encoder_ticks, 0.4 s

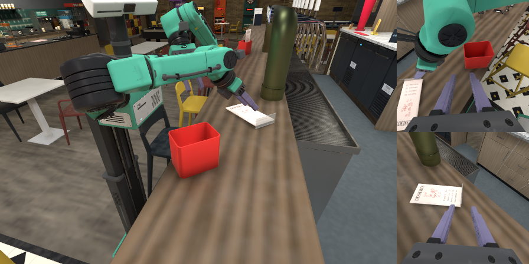R joints -50 135 64 101 -73 46 11, 511 -15 1300, 54 45 -72, 68 -73 5, 40. L joints 96 24 -51 115 -96 93 41, 338 -75 1370, 45 -52 -72, -76 -65 0, 34. Torso joints 928. Camera 512 -647 1588, -23 81 -54, 96 27 -2
1479,3587,2781,3202,1222,2568,2169,40,3145,2325,1469,3359,952,3105,2513,34,928

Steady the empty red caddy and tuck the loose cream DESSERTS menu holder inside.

1484,3593,2767,3224,1205,2561,2195,40,3146,2337,1480,3369,967,3115,2514,34,928
